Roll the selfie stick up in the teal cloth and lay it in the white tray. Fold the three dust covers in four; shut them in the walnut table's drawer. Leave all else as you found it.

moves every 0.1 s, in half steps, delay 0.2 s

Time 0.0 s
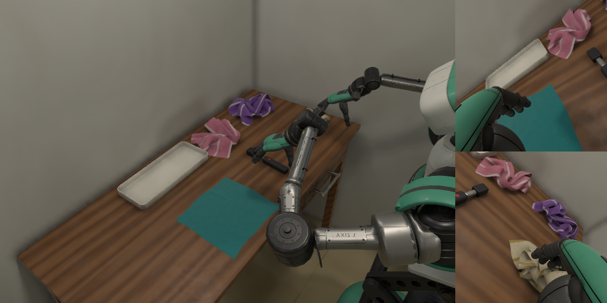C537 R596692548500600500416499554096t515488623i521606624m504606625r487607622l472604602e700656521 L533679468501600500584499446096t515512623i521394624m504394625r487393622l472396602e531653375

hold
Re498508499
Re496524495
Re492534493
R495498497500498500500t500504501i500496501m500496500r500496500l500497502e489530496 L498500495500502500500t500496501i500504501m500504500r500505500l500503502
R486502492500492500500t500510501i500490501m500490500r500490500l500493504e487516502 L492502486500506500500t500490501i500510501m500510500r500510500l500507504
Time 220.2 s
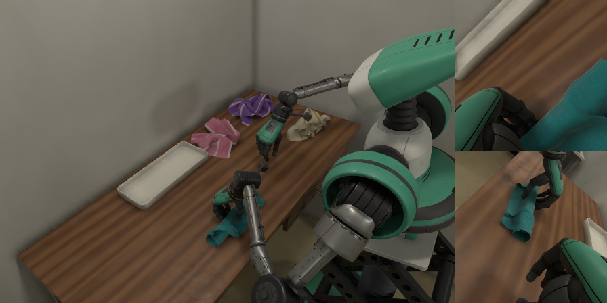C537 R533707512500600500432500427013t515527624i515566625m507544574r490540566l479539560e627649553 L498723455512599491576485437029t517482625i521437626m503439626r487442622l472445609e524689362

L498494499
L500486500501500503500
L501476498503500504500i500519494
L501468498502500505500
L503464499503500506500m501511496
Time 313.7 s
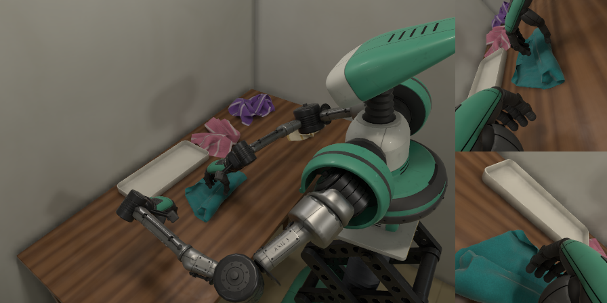C537 R485714477500600500419500559048t515515624i521577625m504579625r488579622l472584609e566673522 L449708430500600501469501405051t514486624i521421625m504420626r487420622l472418609e503663357

R502504497t499500500i500499500m500499500
R501502498t500507499i500497500m500497500
R501502498t500498501i500503501m500499501
hold
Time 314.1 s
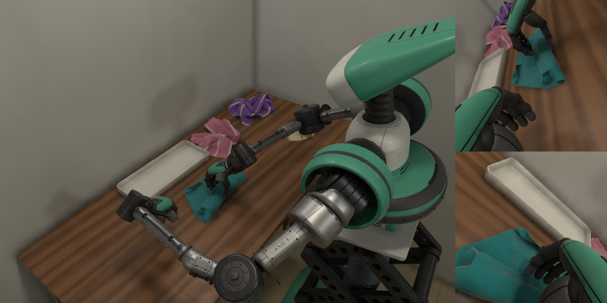C537 R485715476500600500419500559041t515519624i521574625m504577625r488577622l472579609e567674521 L449708430500600501469501405051t514486624i521421625m504420626r487420622l472418609e503663357

Rm500501500
Rt500499500
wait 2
R500500500
R500504500
R500508500e498496503
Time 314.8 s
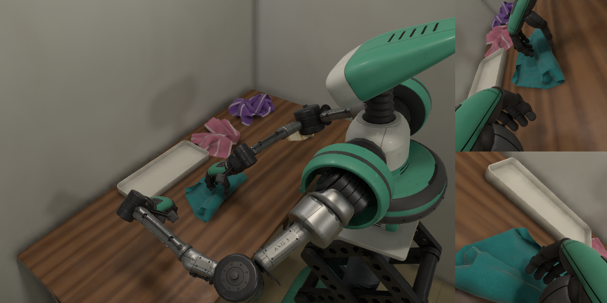C537 R485716476500600500419500559044t515518625i521576626m504576625r488577622l472579609e567674521 L449708430500600501469501405051t514486624i521421625m504420626r487420622l472418609e503663357

R502510501
R502510501
R500510500
R500510500
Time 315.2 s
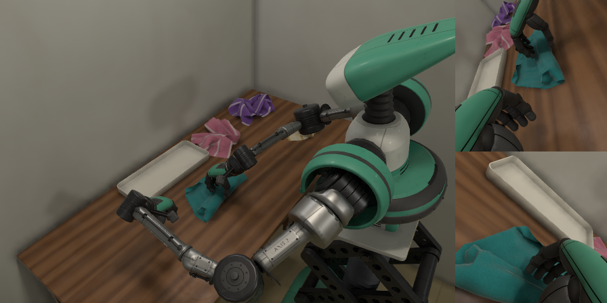C537 R485717476500600500419500559044t515518625i521576626m504576625r488577622l472579609e567674522 L449708430500600501469501405051t514486624i521421625m504420626r487420622l472418609e503663357

R501510498
R501512498
R500510500
R502510501
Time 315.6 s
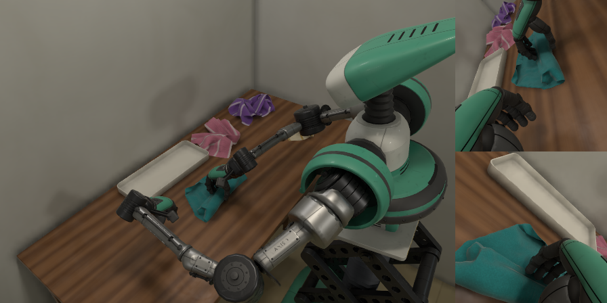C537 R485720476500600500419500559044t515518625i521576626m504576625r488577622l472579609e567675521 L449708430500600501469501405051t514486624i521421625m504420626r487420622l472418609e503663357

R502510501
R500508500
R500504500
R500502500
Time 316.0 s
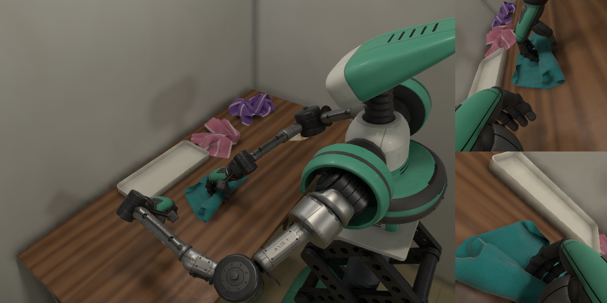C537 R485722476500600500419500559044t515518625i521576626m504576625r488577622l472579609e567676521 L449708430500600501469501405051t514486624i521421625m504420626r487420622l472418609e503663357

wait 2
Rt500502500i500498500m500499500r500499500l500498500
Rt500506500i500494500m500495500r500495500l500494500
hold
Rt500505500i500494500m500495500r500495500l500495500
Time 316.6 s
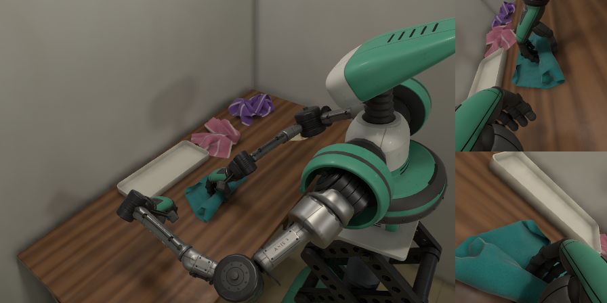C537 R485723476500600500419500559044t515518625i521576626m504576625r488577622l472578609e568676521 L449708430500600501469501405051t514486624i521421625m504420626r487420622l472418609e503663357

Rt500505500i500494500m500495500r500495500l500495500
Rt500505500i500494500m500495500r500495500l500495500
Rt500505500i500493500m500495500r500494500l500495500
Rt500504499i500492499m500494499r500494500l500495500
